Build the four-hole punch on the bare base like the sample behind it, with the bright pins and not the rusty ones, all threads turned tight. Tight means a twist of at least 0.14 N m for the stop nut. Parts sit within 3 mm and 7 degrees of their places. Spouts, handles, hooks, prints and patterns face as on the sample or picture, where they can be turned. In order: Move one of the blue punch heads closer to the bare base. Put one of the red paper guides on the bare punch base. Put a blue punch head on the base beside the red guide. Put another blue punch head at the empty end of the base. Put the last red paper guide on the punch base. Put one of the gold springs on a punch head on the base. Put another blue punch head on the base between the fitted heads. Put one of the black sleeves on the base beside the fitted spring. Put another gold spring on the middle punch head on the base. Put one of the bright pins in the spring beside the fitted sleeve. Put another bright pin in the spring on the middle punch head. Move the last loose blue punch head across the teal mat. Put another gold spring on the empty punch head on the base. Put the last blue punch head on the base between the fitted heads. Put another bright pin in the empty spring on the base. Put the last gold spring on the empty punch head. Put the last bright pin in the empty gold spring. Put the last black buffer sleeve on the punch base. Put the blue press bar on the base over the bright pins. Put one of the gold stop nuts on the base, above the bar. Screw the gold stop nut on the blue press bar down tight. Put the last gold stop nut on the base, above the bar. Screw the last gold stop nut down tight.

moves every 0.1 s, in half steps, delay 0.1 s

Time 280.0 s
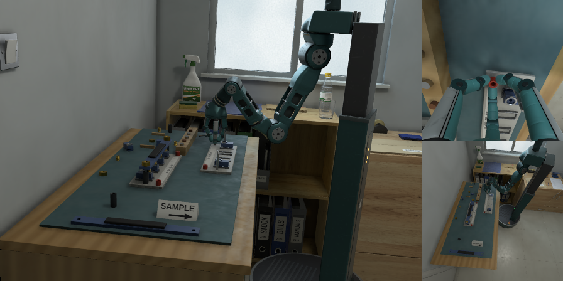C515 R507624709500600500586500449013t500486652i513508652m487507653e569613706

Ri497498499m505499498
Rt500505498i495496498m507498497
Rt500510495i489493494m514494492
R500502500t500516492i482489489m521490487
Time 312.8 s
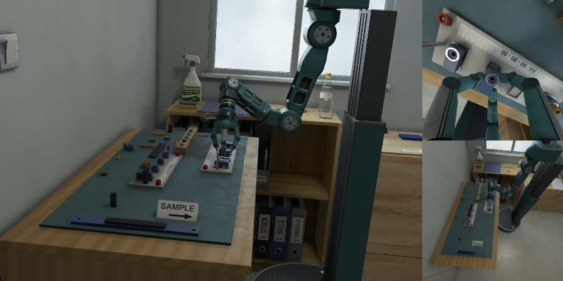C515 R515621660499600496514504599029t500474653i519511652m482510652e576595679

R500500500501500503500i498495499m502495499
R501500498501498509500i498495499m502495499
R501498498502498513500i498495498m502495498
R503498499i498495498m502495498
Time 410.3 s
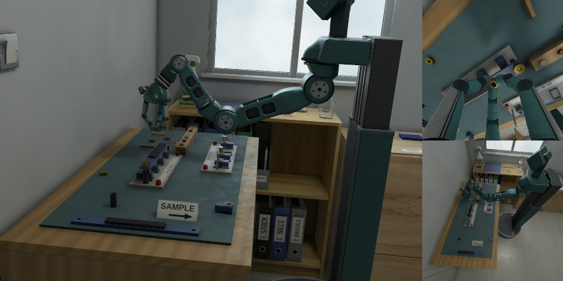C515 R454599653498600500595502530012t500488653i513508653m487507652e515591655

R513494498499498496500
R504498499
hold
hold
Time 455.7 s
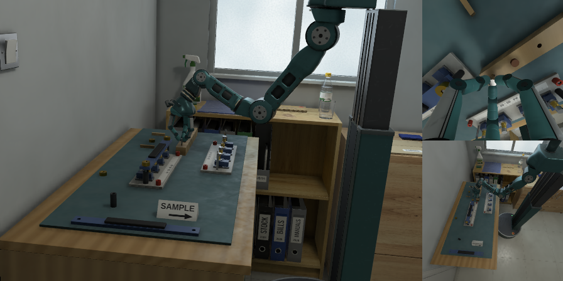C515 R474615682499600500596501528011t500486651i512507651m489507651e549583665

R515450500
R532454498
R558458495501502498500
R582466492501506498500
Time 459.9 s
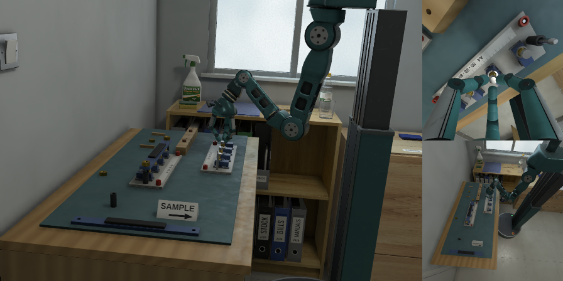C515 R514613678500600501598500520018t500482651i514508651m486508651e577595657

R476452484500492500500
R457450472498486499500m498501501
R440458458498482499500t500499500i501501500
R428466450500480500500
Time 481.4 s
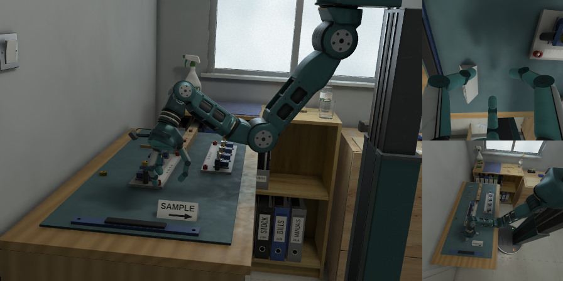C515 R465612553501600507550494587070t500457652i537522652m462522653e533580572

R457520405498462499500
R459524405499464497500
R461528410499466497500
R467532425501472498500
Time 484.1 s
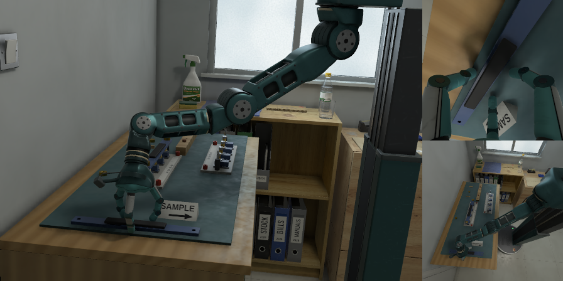C515 R451629523501600506513494599070t500457652i537522652m462522653e515558557

hold
Rt500502500i498499500m503499500
Rt500508500i493496500m507496500
Rt500512500i490494500m511494500
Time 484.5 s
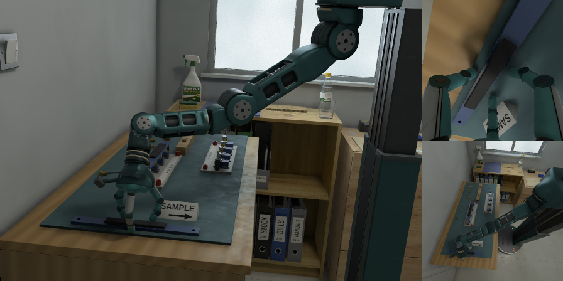C515 R451629523500600506513494599066t500458652i535520652m465520653e515559557

R505508504t500512500i490494500m511494500
Rt500513500i490494500m511494500
Rt500507500i491495500m505497500
Rt500500499i496497500m505497500
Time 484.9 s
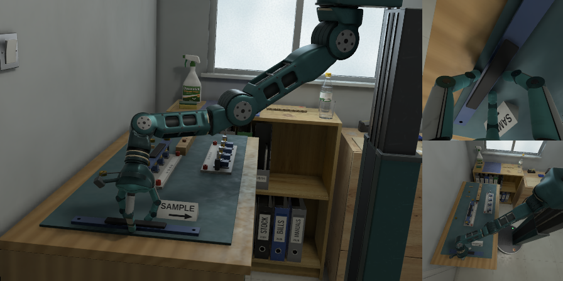C515 R452629523500600506513494599042t500466654i523514653m476514653e515559557

Rt500505498i498499499m503498499
Rt500511497i494496497m508495497
Rt500516495i488493494m513493493
Rt500517495i487493494m514492493
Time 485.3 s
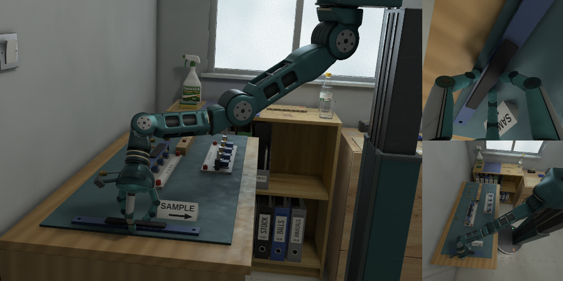C515 R452629523500600506513494599035t500466653i519511651m481511651e515559557

R503504505
R503498505i491495496m509494496
R503480505i492495496
R503462505i493495496m508495496
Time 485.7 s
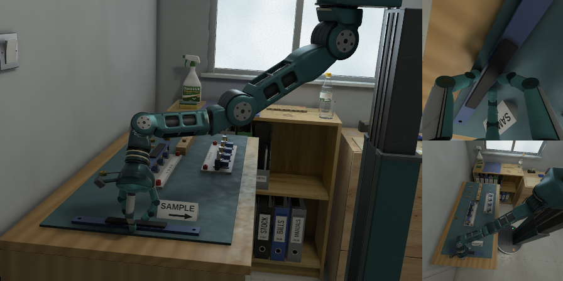C515 R452629524501600507513493599033t500465653i517510650m483510650e516559557

R506446514500504500500i492495496m509495495
R513442533500508500500
R519448558500512500500
R525456579498516499500
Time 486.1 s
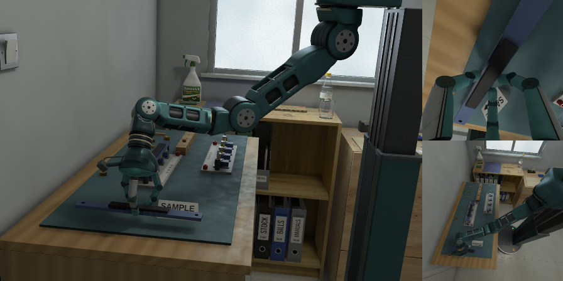C515 R454618528501600507517493598032t500465653i517510650m483510650e519564559

R530462591498520499500
R533464596500524500500
R534464599500526500500
R536466597500526500500
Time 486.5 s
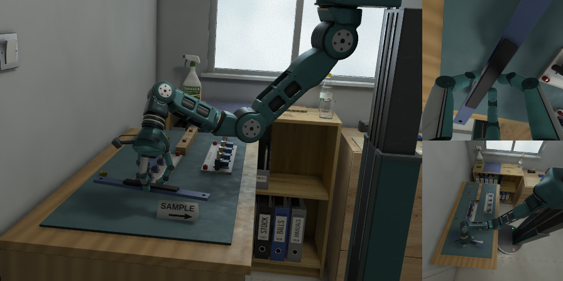C515 R460611548502600506532494595032t500465653i517510650m483510650e525574569

R536466597500526500500
R536468597500526500500
R536474599500528500500
R538480600500530500500
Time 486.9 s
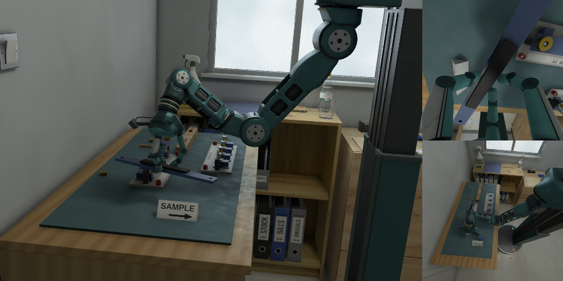C515 R469603571502600505552495585032t500465653i517510650m483510650e533580581

R540488601500530500500
R542494601500530500500
R543498602500532500500
R542496599500534500500
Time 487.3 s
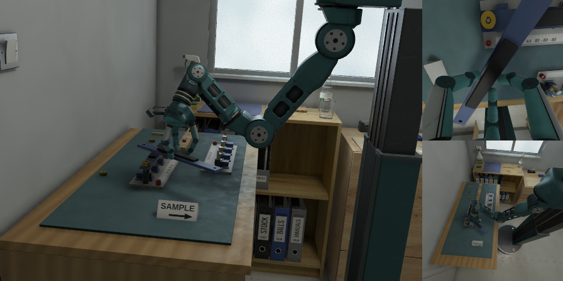C515 R478602593503600504570495571032t500465653i517510650m483510650e539584590

R544498600501534498500
R545498598501534498500
R545498598500534500500
R545496598500536500500
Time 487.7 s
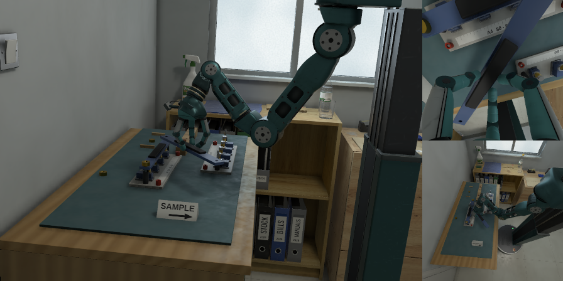C515 R488602614504600502586495551032t500465653i517510650m483510650e545586598

R547496599500536500500
R547498597502534501500
R549498597503534499500
R550498595503536499500
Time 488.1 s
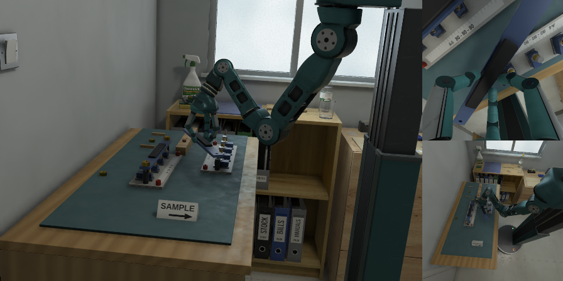C515 R498602635505600501596495527032t500465653i517510650m483510650e551586606

R550496595501536498500
R550496595501534498500
R550498593502532501500
R548502588502530501500
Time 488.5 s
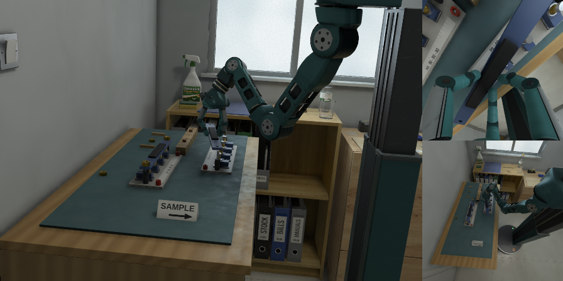C515 R509602656505600500600495501032t500465653i517510650m483510650e555584615

R540506573501524498500
R531510556501518498500
R518510531502510501500
R507508511502504501500
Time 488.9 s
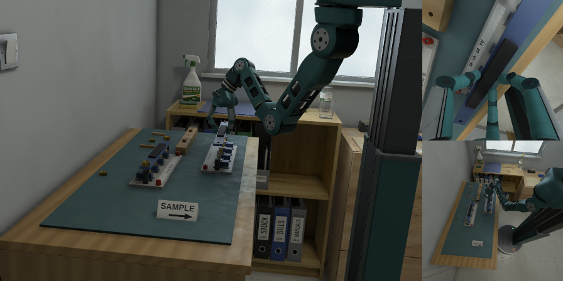C515 R516604668506600499599494487032t500465653i517510650m483510650e558582620

hold
hold
hold
hold
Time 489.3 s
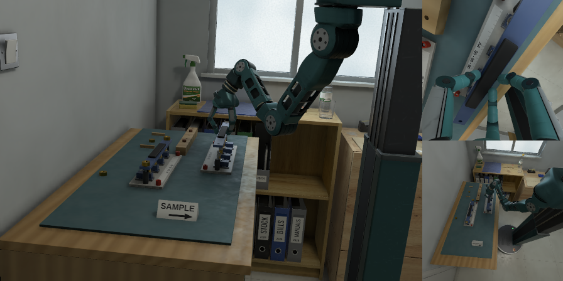C515 R516605669506600499599494487032t500465653i517510650m483510650e558582619

R500498500
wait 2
R499500497499500497500
R499504497
R498510499499498497500
R500514500
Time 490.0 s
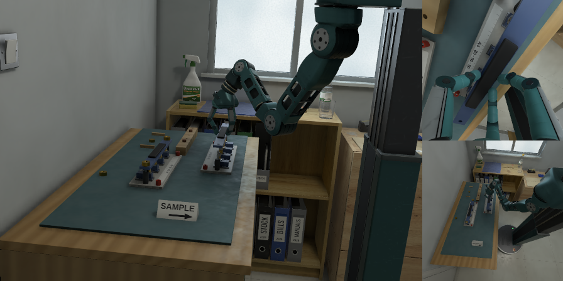C515 R516605668507600499599493487032t500465653i517510650m483510650e558582619

R500514500
R501514498
R501514498
R501514498
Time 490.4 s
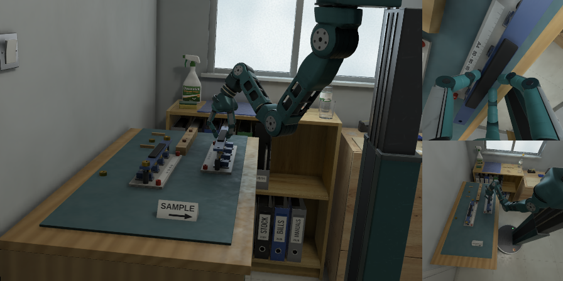C515 R516609668508600499599492487032t500465653i517510650m483510650e559583618

R500510500
R500508500
hold
hold
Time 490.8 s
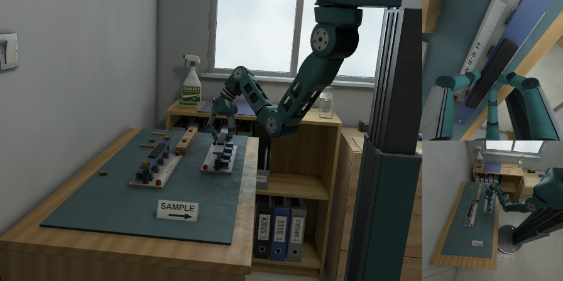C515 R516612668508600499599492487032t500465653i517510650m483510650e559584617

hold
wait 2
R500502500
R500506500
R501508498
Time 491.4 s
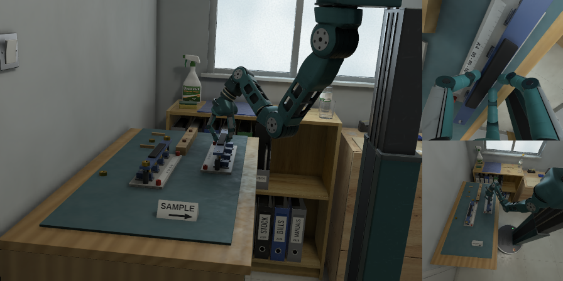C515 R516612668508600499599492488032t500465653i517510650m483510650e559584617

R501506498
hold
hold
hold
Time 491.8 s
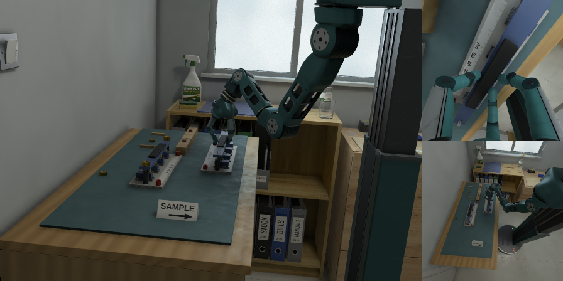C515 R516613668508600499599492488033t500465653i517510650m483510650e560584617

Rt500509498i496498498m505497498
Rt500499500i500500501m501500500
R500496500i501501500m499501500
Rt500499500i502501500m498501500
R500494500t500498500i503502500m497502500
R500488500t500497500i503502500m497502500
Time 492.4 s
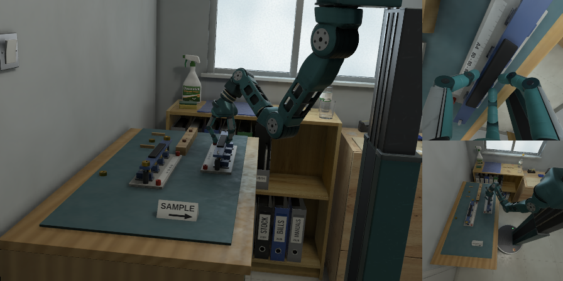C515 R516613668508600499599492487037t500463653i518511651m482511651e559584617

R498472499t500493499i512507501m488507501
R496456501t500496499i512507501m487507501
R482442503499498502500t500500499i510506501m489506501
R469432505499494502500t500503500i506503501
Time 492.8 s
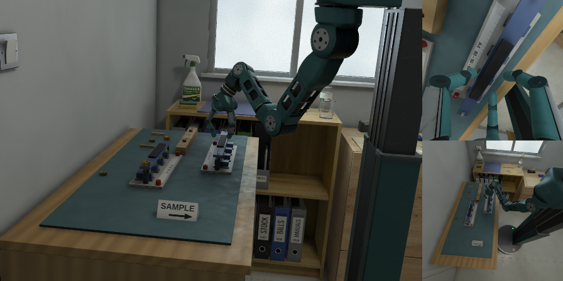C515 R514604669507600499599493488058t500458652i530517652m470517652e557581620

R455428505499492502500t500503500
R444426505499490504500t500502500
R437426507501490504500
R434428509501490504500
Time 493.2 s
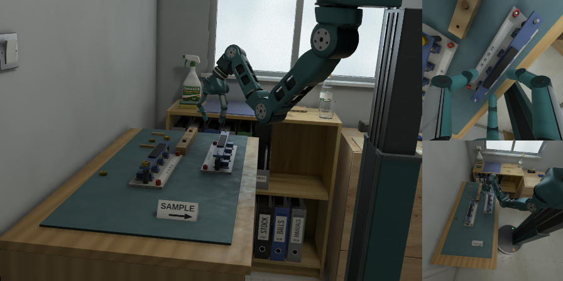C515 R503588670505600499600495495059t500461652i533519652m468519652e548571628

R433432506501490504500
R433436506500490506500
R436444505500490506500
R446456506501492504500
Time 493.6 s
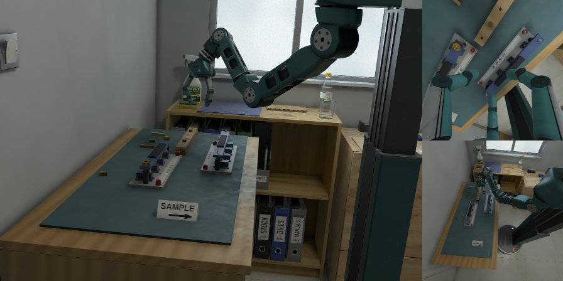C515 R488575671501600499600499502059t500461652i533519652m468519652e538559633

R465472504501496503500
R482486503501498503500
R492494500
R498498499
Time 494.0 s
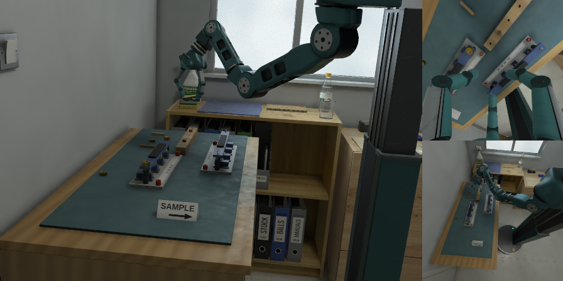C515 R483571672500600500600500505059t500461652i533519652m468519652e534554634

hold
hold
R500504500
R500512500e500512500
R500522500e500524500
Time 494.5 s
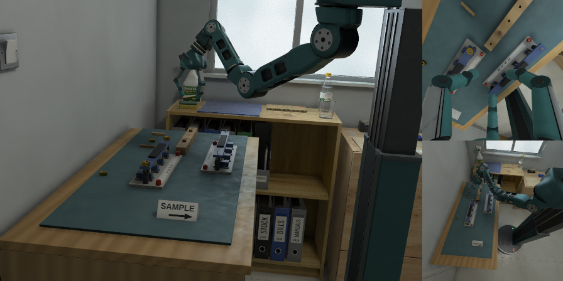C515 R483571672500600500600500505059t500461652i533519652m468519652e535555634

R500534500e500534500
R500544500e501542498
R500554500e503548497
R500548500e501546498
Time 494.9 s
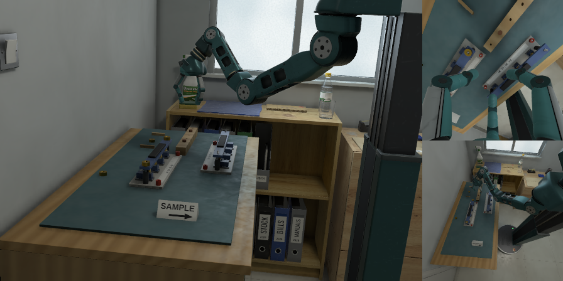C515 R483580672500600500600500505059t500461652i533519652m468519652e535564634

R500542500e500544500
R500542500e500544500
R501542498e500542500
R501542498e500542500
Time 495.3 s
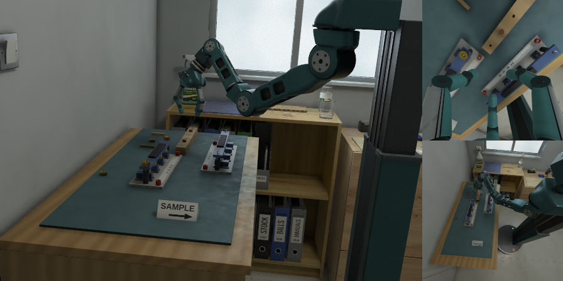C515 R483588672500600500600500505059t500461652i533519652m468519652e535571634

R500542500e500542500
R500540500e499540502
R500538500e499540502
R500542500e500542500
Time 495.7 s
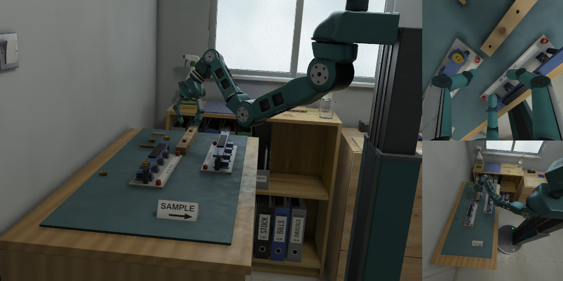C515 R483598672500600500600500505059t500461652i533519652m468519652e535582634

R500542500e500542500
R500540500e500540500
R500538500e500540500
R500540500e500540500
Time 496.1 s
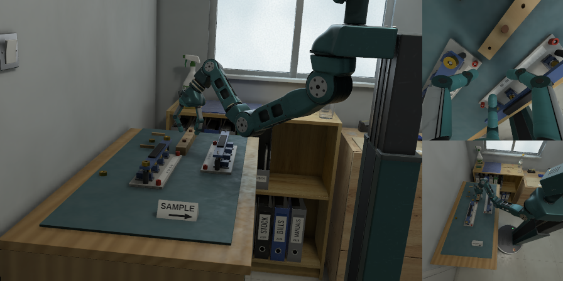C515 R483607672500600500600500505059t500461652i533519652m468519652e535591634

R500540500e500540500
R500534500e497536501
R500522500e497528503
hold
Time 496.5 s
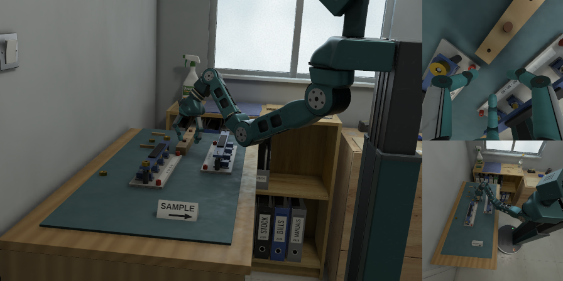C515 R483615672500600500600500505059t500461652i533519652m468519652e535599634

hold
hold
hold
hold
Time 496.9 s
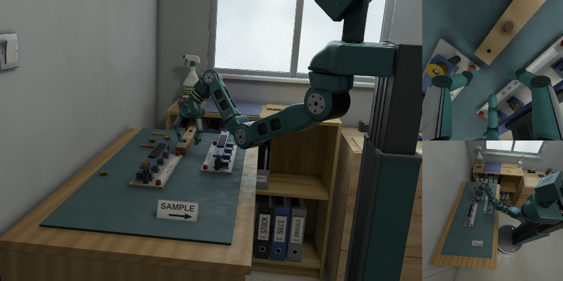C515 R483615672500600500600500505059t500461652i533519652m468519652e535599634

R500496500t500505500i496498500m503498501
R497488497t500511500i491495500m508495501
R488474490t500502500i497498500m502499500
R475460480499500502500t500506498i492495497m508495497
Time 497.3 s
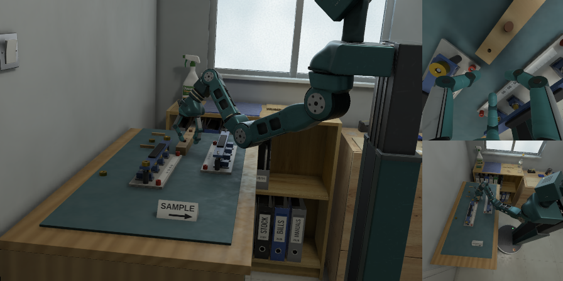C515 R482613671500600500600500505046t500469652i527516652m472516653e533597634

R453458464501500504500t500504500i497498500m504498500
R432464449t500503499i497498499m503498499
R419476439501498504500t500506499i493496498m507496498
R414488433500500506500t500499501i501501501m499500501
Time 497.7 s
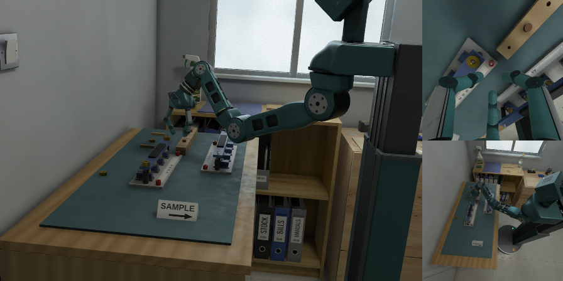C515 R469605662497600500600503505037t500473651i522513651m477513651e525592630

R413498431500500506500t500503500i497498500m504498500
R413502431500500506500t500499501i502501502m498501502
R413508431500500508500t500503499i497498499m503498499
R415516429500502508500t500499501i502501501m498501501
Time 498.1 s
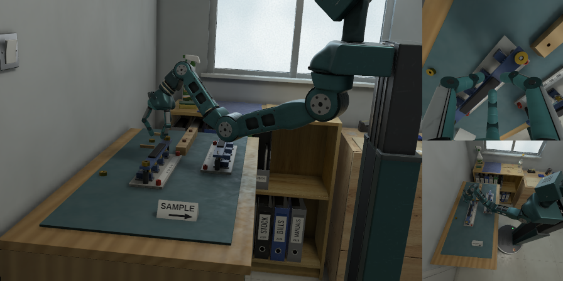C515 R450605647493600500600507505034t500474652i521512652m479512652e516589620

R415524429500502506500
R417530432500502506500
R419534432500504506500
R419536431500504508500
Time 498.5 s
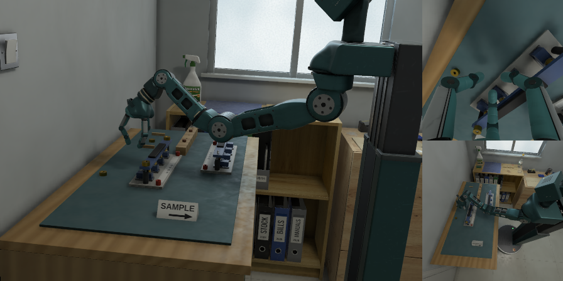C515 R432611632489599500599511503037t500473653i523513652m477513653e509586610

R419536431500504508500
R422536434500504506500
R434534442500504506500
R447530454500504506500
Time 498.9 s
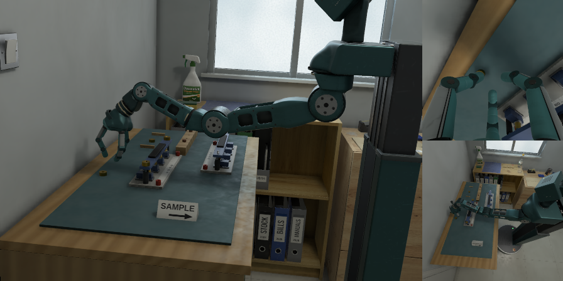C515 R417618619486599500599514500037t500473653i523513652m477513653e505581602

R467522473
R485512487
hold
hold
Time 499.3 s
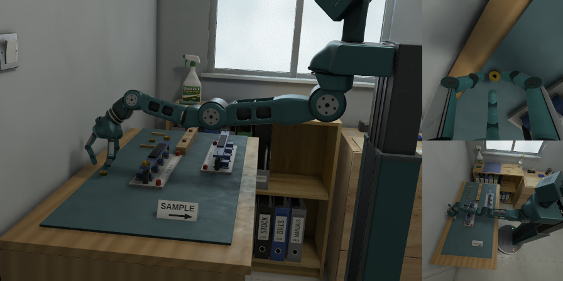C515 R411622614484599500599516499037t500473653i523513652m477513653e502573598

R499500502
hold
hold
hold
R500508500
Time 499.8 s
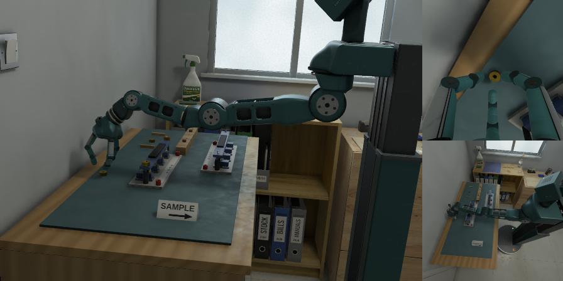C515 R411622614483599500599517499037t500473653i523513652m477513653e502573598

R500520500499500502500
R500528500
R499530502
R499522502
